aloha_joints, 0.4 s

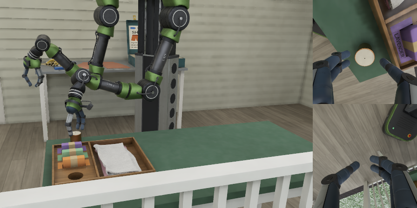R joints 28 8 129 -22 -101 -156, 424 -452 203, 0 0 -100, -45 89 0, 23, tips 0 -20 145, 12 19 147, -12 19 147. L joints -32 15 95 -30 -83 -133, 545 -4 76, 0 0 -100, 95 32 0, 65, tips 0 42 145, 12 -40 147, -12 -41 146. Torso joints 629. Base. Camera 1411 967 575, -81 -51 -28, -54 84 3
[-0.557, 0.258, 1.664, -0.524, -1.451, -2.319, 0.52, 0.000, 0.042, 0.145, 0.012, -0.040, 0.147, -0.012, -0.041, 0.146, 0.494, 0.139, 2.245, -0.385, -1.766, -2.726, 0.18, 0.000, -0.020, 0.145, 0.012, 0.019, 0.147, -0.012, 0.019, 0.147, 0.629, 0.000, 0.000, 0.000]

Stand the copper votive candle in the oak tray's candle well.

[-0.557, 0.237, 1.598, -0.531, -1.375, -2.274, 0.52, 0.000, 0.042, 0.145, 0.012, -0.041, 0.147, -0.012, -0.041, 0.146, 0.494, 0.139, 2.245, -0.385, -1.766, -2.726, 0.18, 0.000, -0.020, 0.145, 0.012, 0.019, 0.147, -0.012, 0.019, 0.147, 0.629, 0.000, 0.000, 0.000]
